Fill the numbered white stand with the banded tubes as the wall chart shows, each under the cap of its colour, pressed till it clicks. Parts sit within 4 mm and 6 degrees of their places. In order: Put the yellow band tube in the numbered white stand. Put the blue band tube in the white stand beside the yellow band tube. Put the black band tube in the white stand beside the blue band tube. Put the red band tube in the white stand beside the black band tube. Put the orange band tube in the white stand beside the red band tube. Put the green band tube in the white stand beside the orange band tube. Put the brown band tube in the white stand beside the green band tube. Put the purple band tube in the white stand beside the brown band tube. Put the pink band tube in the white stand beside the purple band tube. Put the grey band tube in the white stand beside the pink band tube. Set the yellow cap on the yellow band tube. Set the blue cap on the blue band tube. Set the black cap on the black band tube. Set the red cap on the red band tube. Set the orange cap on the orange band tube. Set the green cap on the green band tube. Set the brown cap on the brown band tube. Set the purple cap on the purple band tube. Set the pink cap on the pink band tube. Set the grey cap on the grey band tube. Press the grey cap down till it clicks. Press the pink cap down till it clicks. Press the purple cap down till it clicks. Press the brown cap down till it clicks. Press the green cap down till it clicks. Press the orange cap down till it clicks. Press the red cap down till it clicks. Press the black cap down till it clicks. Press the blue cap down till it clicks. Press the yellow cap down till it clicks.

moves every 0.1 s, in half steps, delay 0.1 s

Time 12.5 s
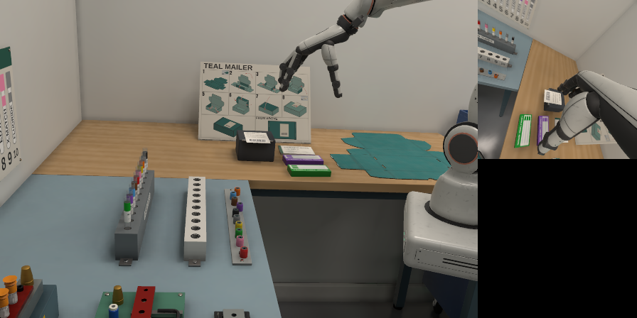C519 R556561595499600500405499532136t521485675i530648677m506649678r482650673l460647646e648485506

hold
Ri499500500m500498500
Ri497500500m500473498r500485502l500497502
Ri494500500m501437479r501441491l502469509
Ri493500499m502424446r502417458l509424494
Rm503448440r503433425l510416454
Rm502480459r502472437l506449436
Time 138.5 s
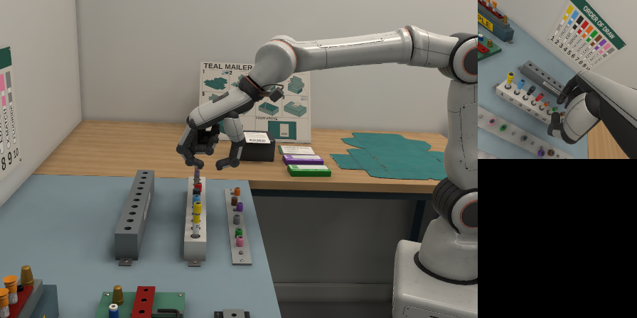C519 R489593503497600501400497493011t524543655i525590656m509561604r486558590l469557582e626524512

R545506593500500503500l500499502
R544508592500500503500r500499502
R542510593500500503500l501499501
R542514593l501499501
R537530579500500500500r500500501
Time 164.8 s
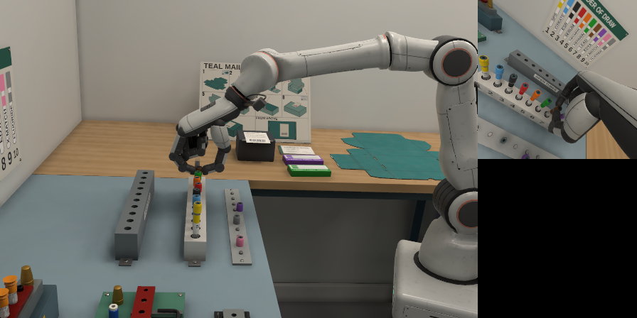C519 R481601512497600500400497493004t524548655i526582657m509564589r486561580l469560573e618526514

Rt500498500i500502500
R501496502t500497500i499503500
R503476500t500495500i499506500m500499506r500497504l501497503
R506456501t500497500m500499508r500496505l500498504
R524454502t500499500m500499508r500497509l501497508
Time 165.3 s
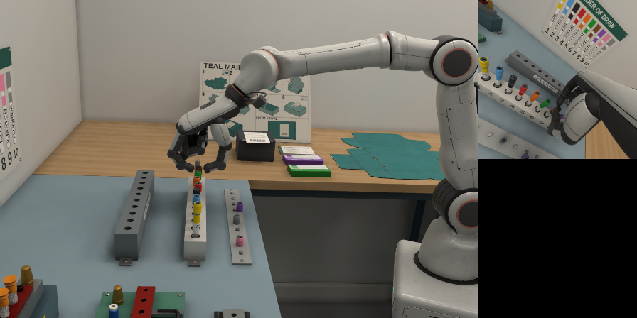C519 R481599512497600500400497493011t524543654i525587657m509563592r486559582l469558574e618526514

R549470507500500503500m500500508r500499507l500499505
R576492509m500499508r500500506
R594512511499498506500m500500503r500500503l501500502
R593538509m500500503r500500503l501499504
R579554507500500503500
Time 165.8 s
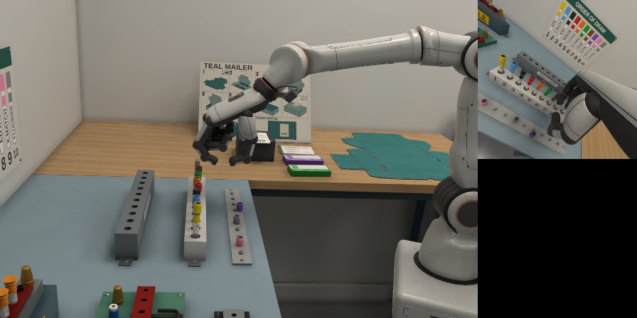C519 R498596514493600500401493492012t524543654i525589657m509562603r486557592l469556582e634522513

R550572504r500500502
R524580502
R507574503
R501554502
R503528500
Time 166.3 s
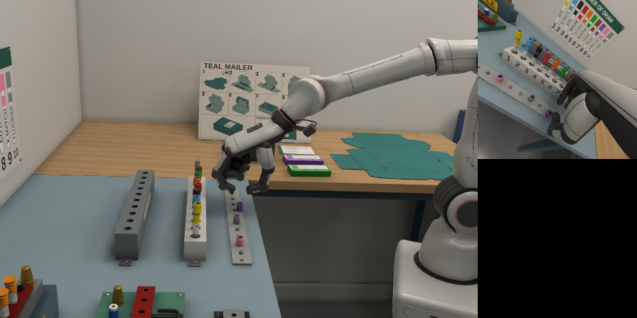C519 R507615515492600500401492492012t524543654i525590657m509562605r486557594l470555584e643522513

R503508500
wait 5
R500498500
hold
hold
hold
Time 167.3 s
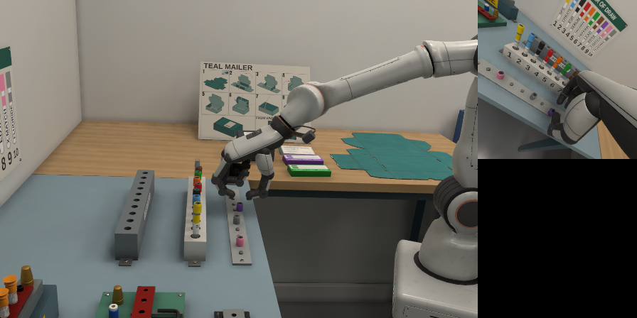C519 R507617515492600500401492492012t524543654i525590657m509562605r486557594l470555584e641522513

R501516502
R501530502t500503500i500497500
R500536500t500505500i501495500
R500526500i501495500
R503516500t500503500i501495500
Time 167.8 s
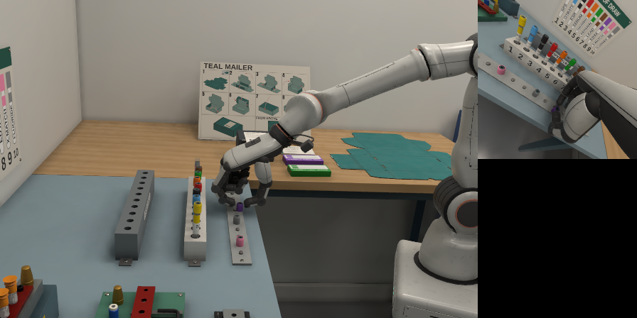C519 R506623515493600500401493492006t524547654i525586657m509562605r486557594l470555584e639522513

Rt500502500i500495500
Rt500497500i500495500
Rt500499500i500499500
Rt500503498i500498498m500500499r500500498l501501499
R503498500t501508497i501496497m500500495r500500496l501501496
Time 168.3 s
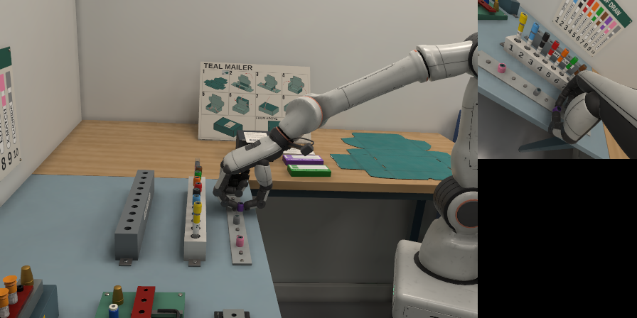C519 R506624515492600500401492493004t524546654i526581656m509562605r486557594l470555584e638522513

R501482502t501508497i501495497r500500496
R500460500499500498500t501507498i501494498m500500495r500500496l501501496
R500432500500500497500m500500496r500500496l501501496
R500412500499500496500t501507498m500500496r500500496
R494400502501500494500i501494497m500500496r500501496l500501497
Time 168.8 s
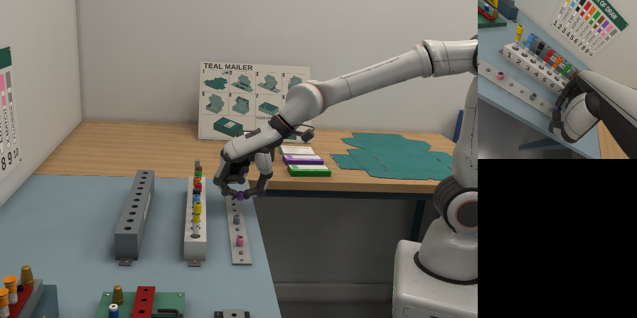C519 R506614515493600500400493492001t524549654i526581656m509562597r486557587l470557578e641522513

R485404506501500492500m500500496r500501496l500501497
R460422509501500484500m500500496r499501496l500501497
R434444515501500477500m500501496r499501496l500501497
R420470518501500474500
R418484520501500474500m500502498r500502498
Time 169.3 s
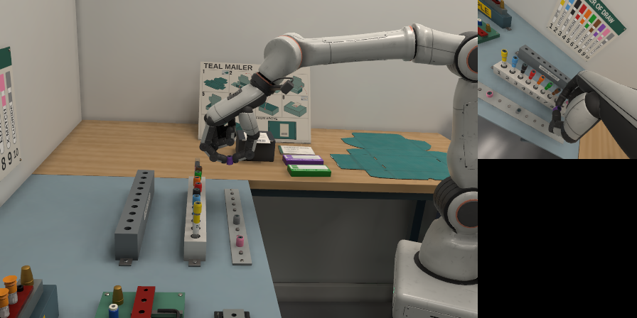C519 R497594517507600500401507492002t524549654i526581656m510563591r486558581l469559573e631523514

R422496519501500477500
R432506515502500482500
R448518510502500486500r499502499
R470528507501500492500
R488526504
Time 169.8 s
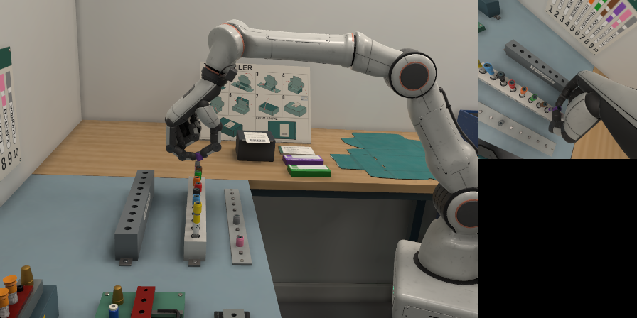C519 R480595521526597502404526493002t524549654i526581656m510564589r486561580l469559573e599535517

R498512501
hold
hold
hold
hold
hold
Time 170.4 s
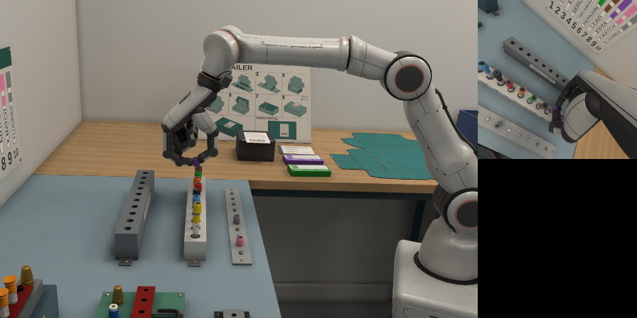C519 R479598521526597502404526493002t524549654i526581656m510564589r485561579l469559573e596536517

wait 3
R501498502499500498500
R498502501499500496500
R497504500501500494500
R499504498
R504502499
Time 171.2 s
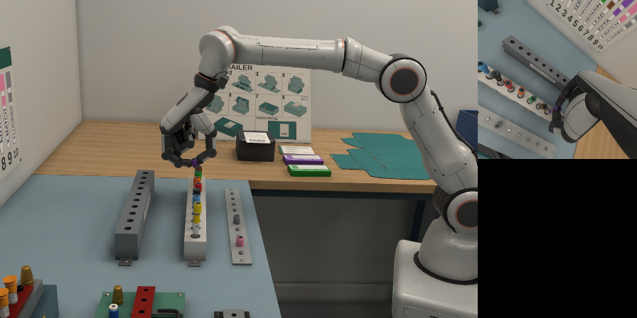C519 R478599521529596502405529492002t524549654i526581656m510564589r485561579l469559573e594538518

R507500503
R508498501
R508498501
R508500501499500506500
R508500501498500518500
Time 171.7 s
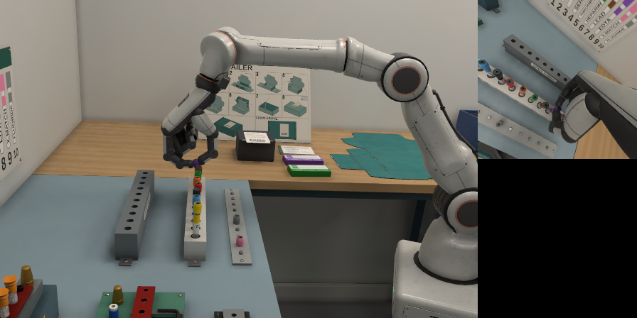C519 R479599521528596502404528493002t524549654i526581656m510564589r485561579l469559573e595537517

R511498502498500528500
R513498501498500528500
R508502501500500527500
R506502501500500527500
R507500500499500523500
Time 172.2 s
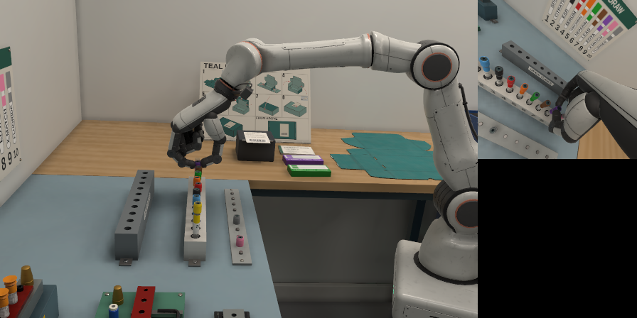C519 R480600521506600501400506492002t524549654i526581656m510564589r485561579l469559573e609529517

hold
hold
hold
hold
hold
R503500500t500504499i500497499l500501500
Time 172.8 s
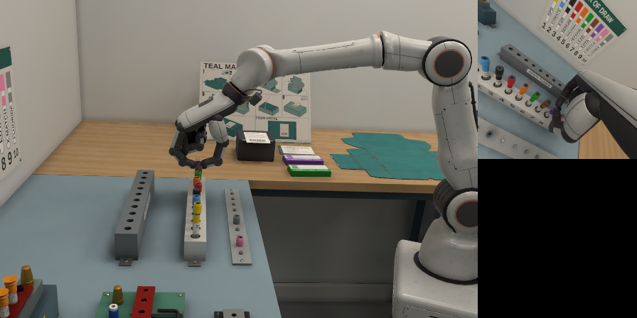C519 R480601521499600501400499492002t524549654i526580656m510564589r485561579l469559573e615527516

Rt500501500i500499500l500500501
Rt500499500i500501500l500499500
Rt500498500i500501500l501499500
Rt501498500i500502500l501500500
R501496502t501497500i500503500
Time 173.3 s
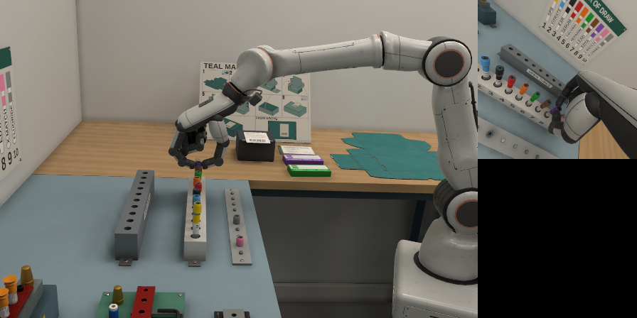C519 R480601521499600501400499492005t524547655i526582656m510564589r485561579l469559573e615527516

R501480502t500495500i499507500m500498505r500499502l501498503
R503460498t500497500m500499508r501497509l501499505
R513456483500500503500t500499500m499500508r500498506l502496506
R523464464m499500508r500496506l501498507
R537484439m500500503r500498505l501499506
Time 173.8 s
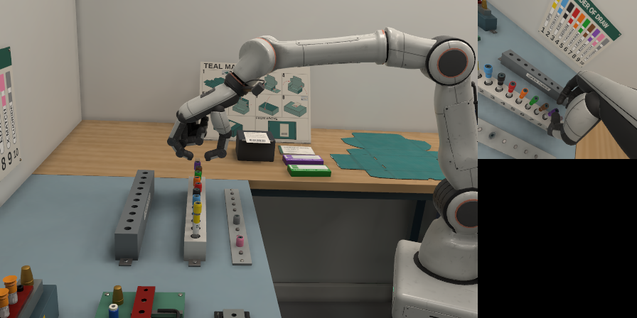C519 R481594518498600501400498492012t524543655i525589656m509563598r486558587l470555579e617526516

R545498423500500503500m500500503l500501504
R550506415m500500503r500500503
R553506413500500503500r500500502l500500501
R553508413498500504500m500500503r500501502
R550508415m500500502l501500501
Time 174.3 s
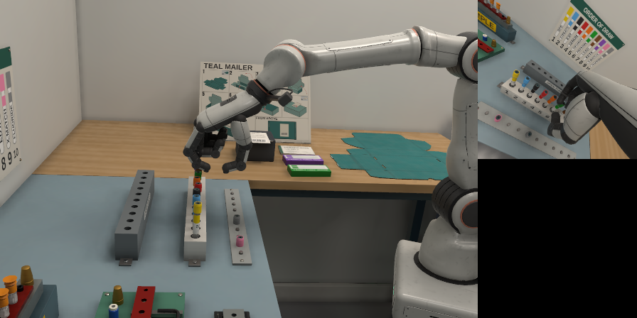C519 R493594497495600501400495493012t525543655i525590656m509562603r486556592l469556584e630523512

R550510415498498501500m500499502
R551514417498498501500
R543530430497500502500m500500501
R532550445498500501500
R519568469
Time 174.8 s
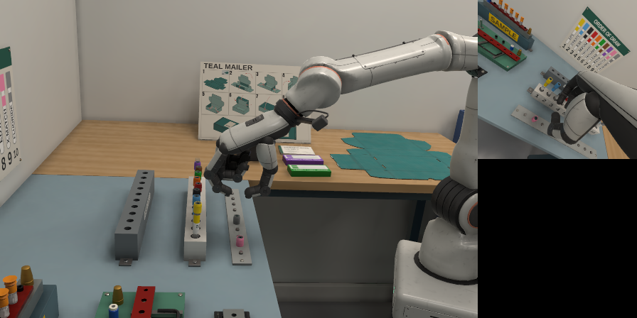C519 R505600475492600500401492493011t525543655i525590656m509562605r486557593l470556585e641522512

R511576487
R504566499
R501548502498500501500
R501524502
hold
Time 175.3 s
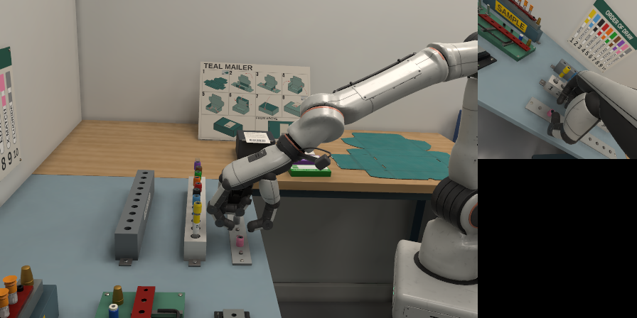C519 R507617472492600500401492493011t525543655i525590656m509562606r486557593l470556585e638522511

hold
hold
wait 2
R501514504
R501530504t500503500i500497500
R501536502t500505500i501495500
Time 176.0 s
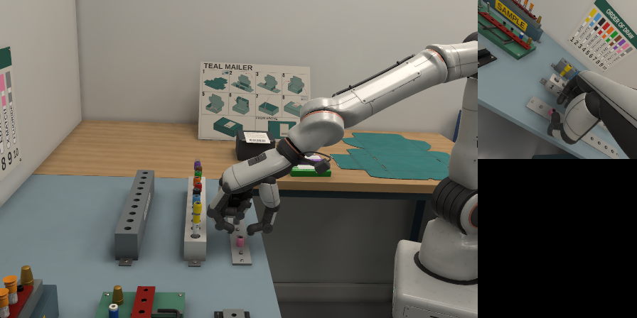C519 R507619472492600500401492493011t525543655i525590656m509562606r486557593l470556585e637522510

R501528502
R501516502t500503500i501495500
Rt500502500i500495500
Rt500502500i500495500
Rt500499499i500499499m500500499
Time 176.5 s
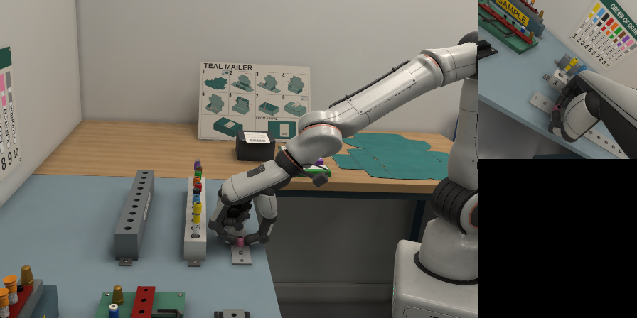C519 R507624472492600500401492493003t525548655i526583657m509562606r486557593l470556585e635522510

Rt500503498i500497498m500500496r500500497l500500497
R503496500t501506496i501495496m500499495r500500496l501500496
R503478500t501506497m500500495r500500496
R501456502499500498500t500507498i501493498m500500495r500500496l501501496
R500428503499500496500m500500496r500500496
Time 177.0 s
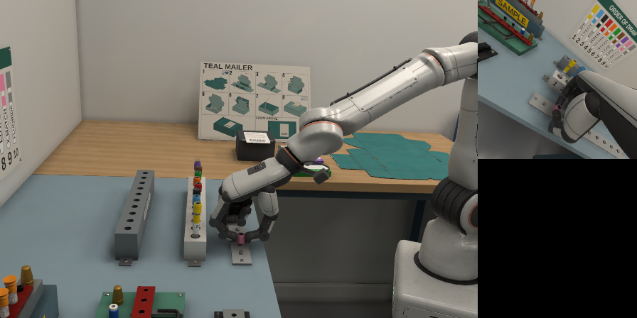C519 R507622472492600500401492493002t525549653i526582655m509562600r486557589l470556581e636522510

R500408503501500494500m500500496r500501496l501501497
R496398508501500494500i501494497m500500496r500501496l500501497
R491402519500500493500m500500496r500501496l500501497
R478424545500500490500m500500496r499501496l500501497
R464450570501500487500
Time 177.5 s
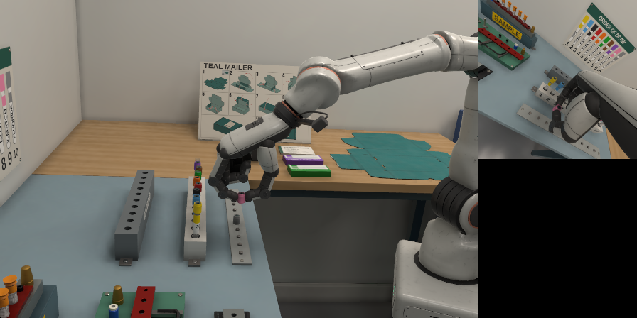C519 R506598475497600499400497493001t524549654i526581657m509562593r486558583l470558575e639522511

R457476588501500484500m500501497r499502498l500501498
R455490594501500484500
R455496594501500487500m500502499r500502499
R455496594502500489500
R456496593502500489500
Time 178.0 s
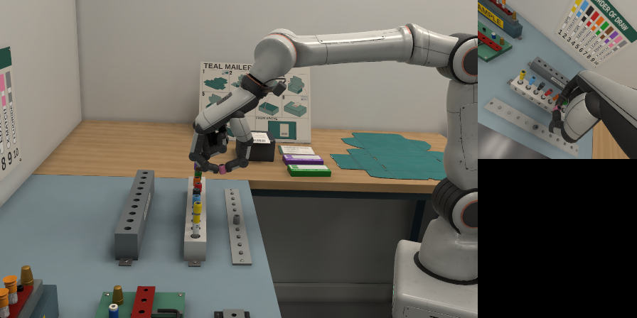C519 R494593499510599500401510492002t524549654i526581657m509564589r486560580l469559573e625524511

R456496596502500489500
R456496596502500489500
R457496590502502489500
R461502580502502489500
R469512559503500490500
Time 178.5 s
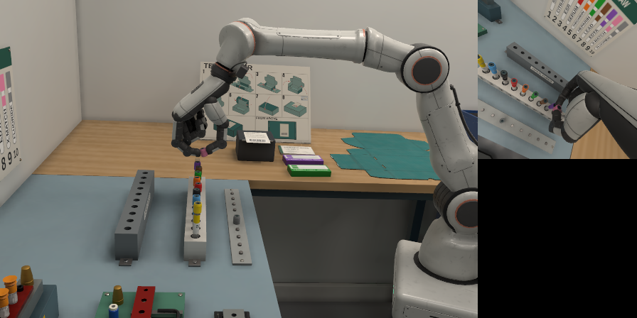C519 R482592523521598501403521493002t524549654i526581657m509564589r486560580l469559573e605531517

R480524534503500493500
R489530513
R497522502
hold
hold
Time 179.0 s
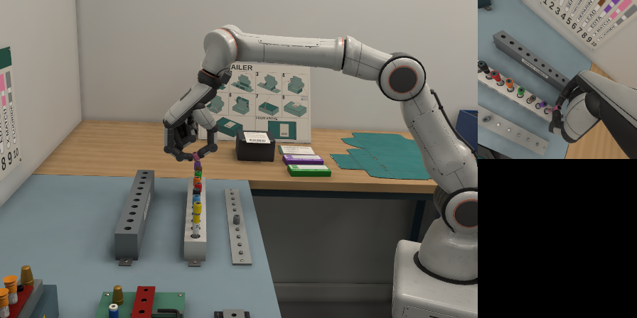C519 R478598530526597501404526493002t524549654i526581657m509564589r486560580l469559573e595537521

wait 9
R504498502
hold
hold
hold
hold
R500504500
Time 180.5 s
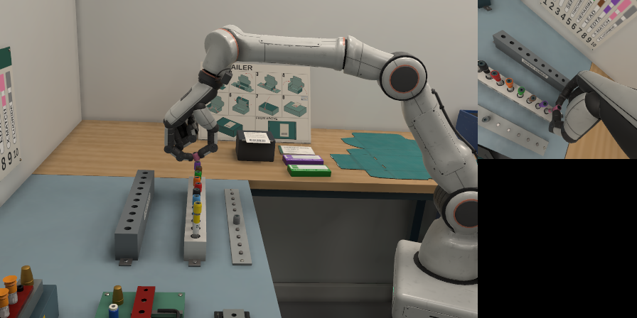C519 R478598530525597502404525493002t524549654i526581657m509564589r486560580l469559573e595537520

R500506500
R501506502
R504504502
R507502503
R508498501
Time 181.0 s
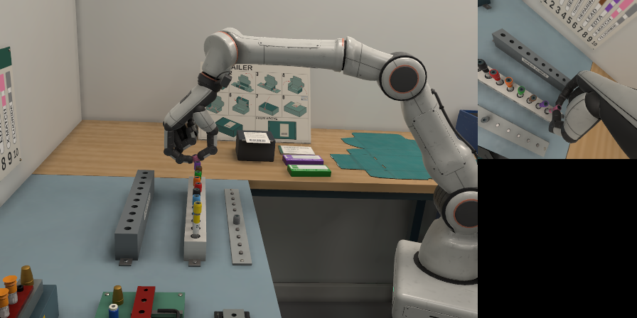C519 R478600530526597501404526493002t524549654i526581657m509564589r486560580l469559573e595537521

R508496501
R508498501500500507500
R510500500498500518500
R512500499498500528500
R510500500499500530500
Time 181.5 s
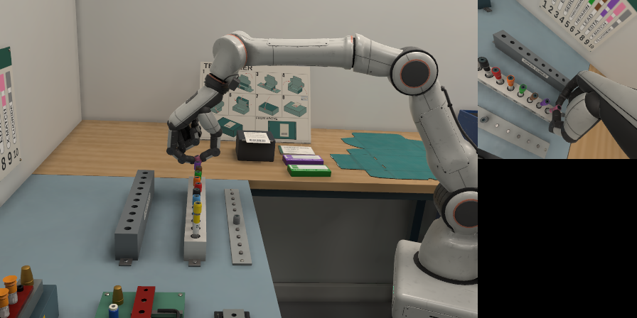C519 R479600530517599501402517493002t524549654i526581657m509564589r486560580l469559573e601534520

R508502501498500528500
R507502500498498528500t502506498i502493496r499501499l500500499
R507502500498500521500
R506500501498500511500
hold
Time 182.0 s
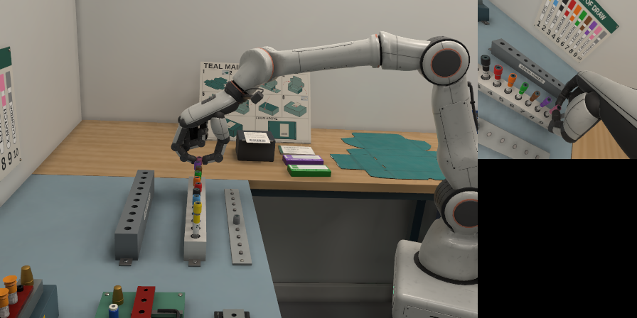C519 R479601530495600500400495493002t525549654i527581656m509564589r485561579l469559572e616527518

hold
hold
hold
Rt500503499i500497499
R503500500t500501500i500499500
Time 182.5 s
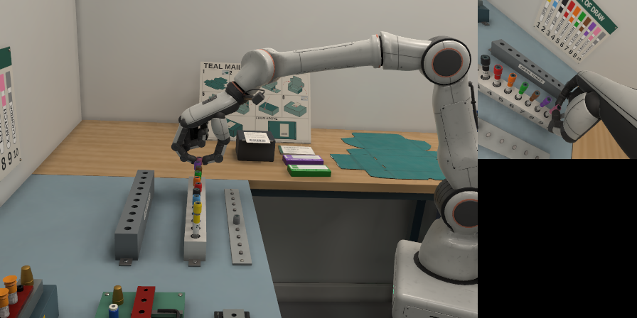C519 R479601530494600500400494492003t525549654i527581656m509564589r485561579l468559572e616527518

Rt500499500i500501500
Rt500498500i500501500
Rt500498500i500502500
R503496500t500497500i500503500
R503480500t500496500i499507500m500499506r500498505l501498504
R503462498m500499508
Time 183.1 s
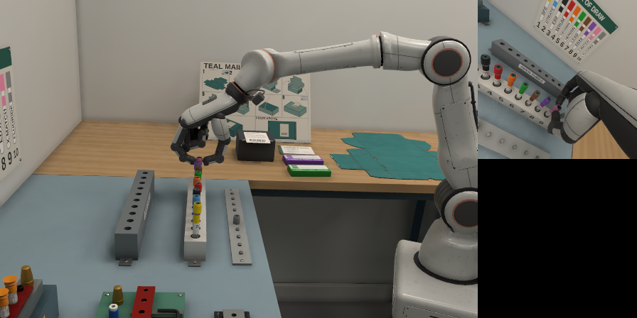C519 R480601530494600500400494492007t525546655i526584656m509564589r485561579l468559572e616527518

R512454489t499499500i499503500m500500508r501496506l501498508
R523460474m499500508r500498507
R540480454501500502500m499499507r500499506
R553500437m500500503r500501505l501500502
R559508425m500500502r500500503l500500502
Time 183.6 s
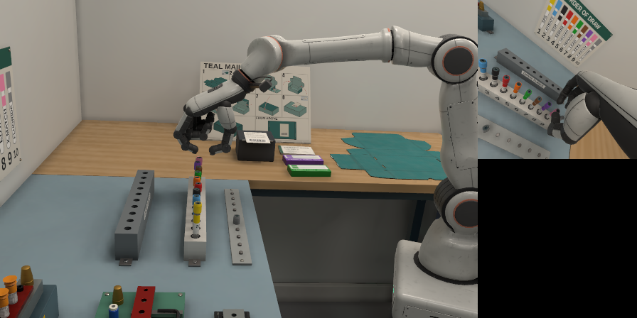C519 R484593524494600500401494492012t524543655i525590656m509562602r486557590l469556581e623525516

R561510424500500500500m500500502r500500503l500500502
R562512426498500501500l500500502
R561518427l501499501
R548536441m500500501l501499501
R537554456
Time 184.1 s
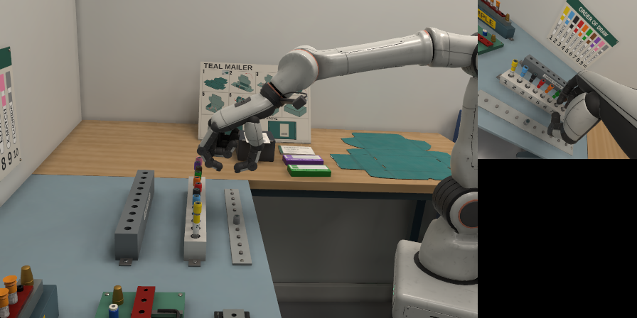C519 R500597504492600500401492493011t524543655i525590656m509562605r486557594l469556584e640522512

R521568478
R510572490
R503566498
R503546500
R501522502
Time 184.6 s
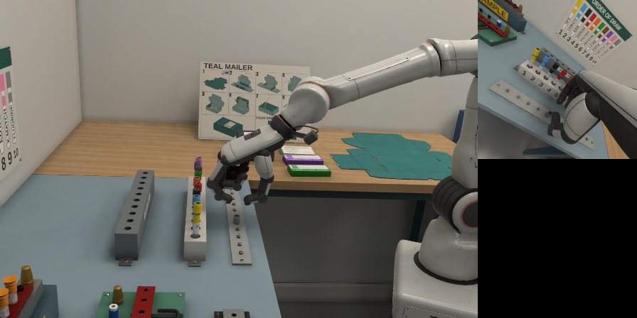C519 R505614498493600500401493493011t524543655i525590656m509562605r486557594l470555584e641522512

R501506502
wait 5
R501498502
R500498503
hold
hold
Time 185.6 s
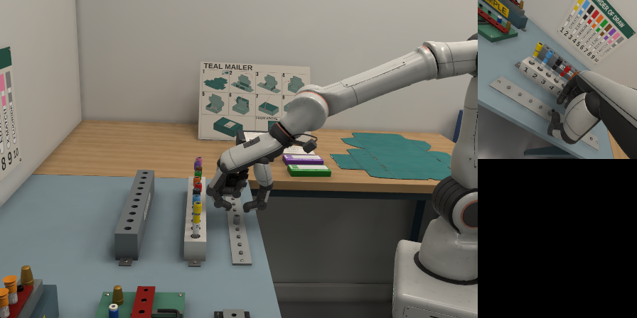C519 R505617498493600499401493493011t524543655i525590656m509562605r486557594l470555584e640522512

hold
R503516500
R503532500t500503500i500498500
R501536502t500505500i500495500
R501528502
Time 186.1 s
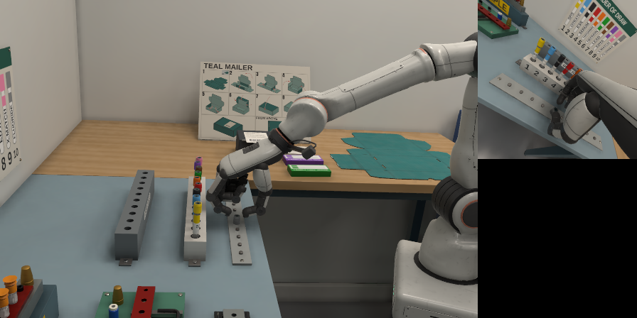C519 R505621498493600499401493493009t524545655i525589656m509562605r486557594l470555584e638522512

R501514502t500503500i500495500
Rt500502500i501495500
R503498500t500502500i501495500
Rt500499499i500499499
Rt500502498i500497498m500500497r500501497l500500498
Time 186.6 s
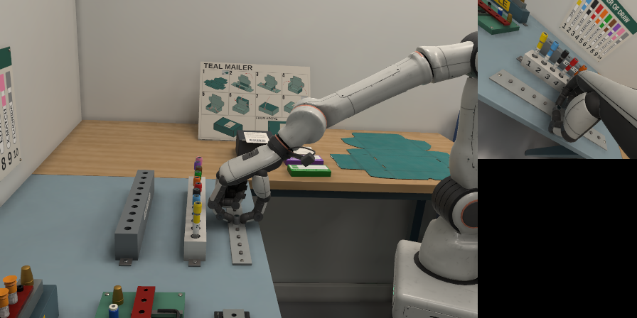C519 R505624498493600499401493493003t524549655i526583657m509562605r486557594l470555584e637522512

R501496502t501506497i501495497m500499495r500500496l501501496
R501480502r500500496
R501460502t501507497i501493497m500500495r500500496l501501496
R500432500500500497500t501507498m500500495r500500496l501501497
R500414500m500500496r500501496l501501497
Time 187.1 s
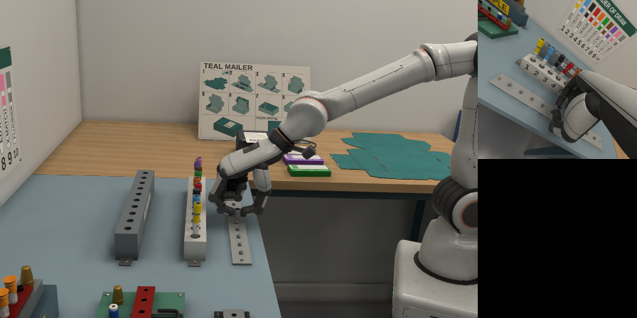C519 R505619498493600499401493493001t525549654i526582656m509562599r486557588l470557579e639522512

R498402504501500494500m500500496r500501496l500501497
R493404515500500493500m500500496r500501496l500501497
R477424536500500490500m500500496r499501496l500501497
R460444558501500484500m500501496r499501497l500501497
R449470573502500482500
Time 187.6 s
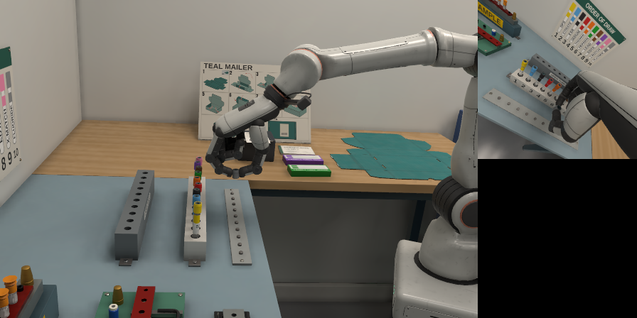C519 R502596503499600500400499493001t525550654i526582656m509562592r486558582l470559574e639522512

R445486581502500482500m500502498r500502498
R445494584500500483500
R444496587501500484500
R446496586502500486500
R448498579502500486500
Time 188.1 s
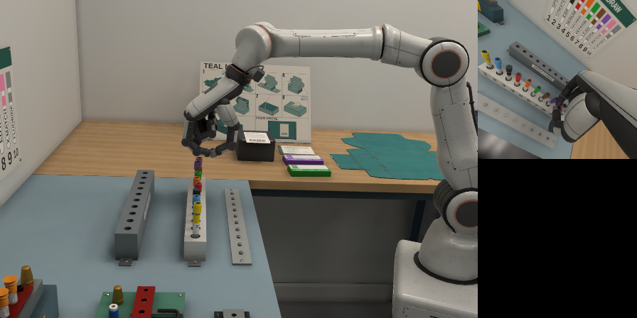C519 R487592525516599501402516492002t525550654i526582656m509564589r486560580l469559573e614527517

R455504567502500486500
R465512550502500489500
R478522528
R488528511502500499500
R496520501
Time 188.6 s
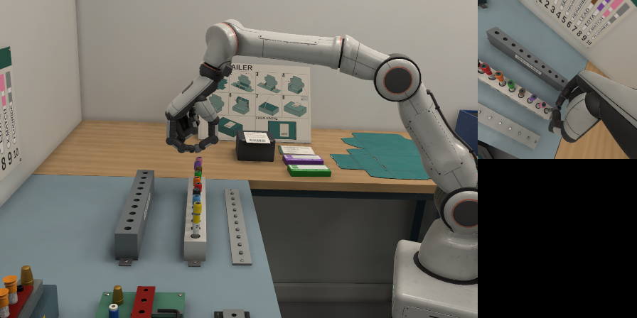C519 R478596538526597502404526492002t525550654i526582656m509564589r486560580l469559573e594538524

hold
hold
hold
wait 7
R504498499
hold
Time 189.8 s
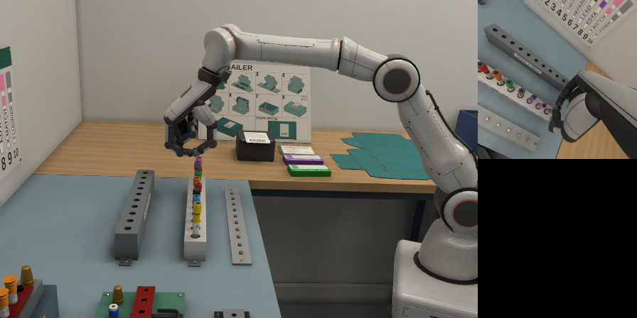C519 R477598538526597502404526492002t525550654i526582656m509564589r486560580l469559573e593539523

hold
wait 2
R500502500
R500504500
R503506500
hold
